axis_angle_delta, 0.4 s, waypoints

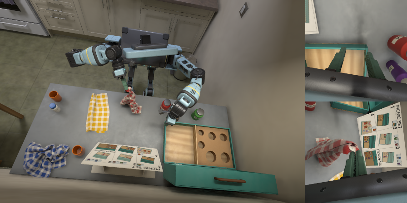R 519 -79 329, 59 38 -72, 77 3 64, 2. L 647 209 161, 4 -13 -99, -97 24 -7, 46. Base. Camera 973 3 1111, -44 10 -90, -6 99 13

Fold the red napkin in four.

right position: 2.9 1.8 8.1; rotation: 0.46 -0.86 0.20 14.3; gripper: 0.2
left position: 0.0 0.0 0.0
base: 0.0 0.0 0.0
